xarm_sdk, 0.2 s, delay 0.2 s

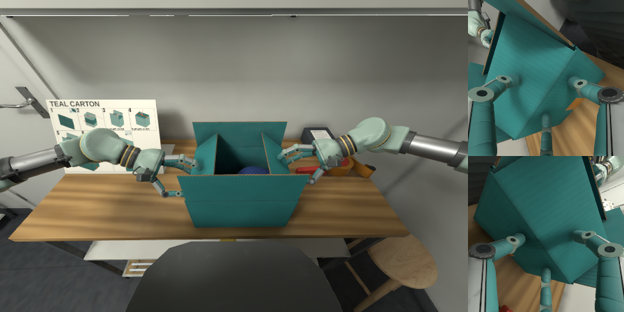R 462 -174 961, 0 84 -54, 87 27 42, 82, tips 0 -46 146, 47 27 147, -40 23 147. L 419 134 962, 1 -84 -54, -87 26 -42, 86, tips 0 48 146, 47 -27 146, -44 -24 147. Base. Head 0 45. Camera 105 0 1366, 71 0 -70, 0 -100 0
right.set_servo_cartesian([461.9, -174.3, 961.3, 142.3, -47.0, 136.6])
right.set_gripper_position(491)
right.move_thumb(0.0, -45.8, 146.1)
right.move_index(47.3, 27.3, 146.5)
right.move_middle(-40.5, 23.0, 146.6)
left.set_servo_cartesian([419.4, 133.6, 961.8, -142.2, -46.8, -136.4])
left.set_gripper_position(516)
left.move_thumb(0.0, 48.4, 146.3)
left.move_index(47.1, -27.3, 146.3)
left.move_middle(-44.5, -24.0, 146.9)
base.move(0.0, 0.0, 0.0)
head.move(0.0, 44.7)

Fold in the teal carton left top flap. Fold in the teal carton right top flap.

right.set_servo_cartesian([461.7, -171.9, 939.5, 148.8, -42.1, 132.2])
right.set_gripper_position(307)
right.move_thumb(0.0, -41.6, 146.2)
right.move_index(33.0, 19.5, 146.2)
right.move_middle(-33.6, 19.3, 146.0)
left.set_servo_cartesian([419.6, 128.8, 934.9, -149.1, -41.6, -132.1])
left.set_gripper_position(426)
left.move_thumb(0.0, 49.0, 146.6)
left.move_index(35.5, -19.0, 146.4)
left.move_middle(-41.2, -24.8, 146.7)
base.move(0.0, 0.1, 0.0)
head.move(-0.1, 44.7)
